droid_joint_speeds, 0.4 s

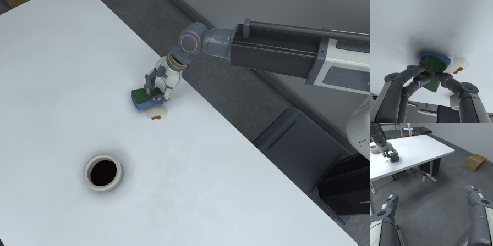R joints 3 86 15 53 -60 11, 605 -30 216, 49 66 -56, 83 -55 8, 126, tips 0 -75 146, 12 74 147, -12 74 147. L joints 26 77 157 -23 -55 -27, 604 528 40, 20 45 -87, -97 21 -12, 11, tips 0 15 144, 12 -18 147, -12 -7 144. Torso joints 616. Camera 270 745 726, 25 -30 -92, -68 -73 5

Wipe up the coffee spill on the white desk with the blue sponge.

[0.00, 0.00, 0.000, 0.00, 0.00, 0.00, 0.00, 0.000, 0.000, 0.000, 0.000, 0.000, 0.000, 0.000, 0.000, 0.000, 0.11, -0.03, -0.063, 0.04, 0.07, -0.10, 1.00, 0.000, -0.003, 0.000, 0.000, 0.000, 0.000, 0.000, 0.000, 0.000, 0.000]
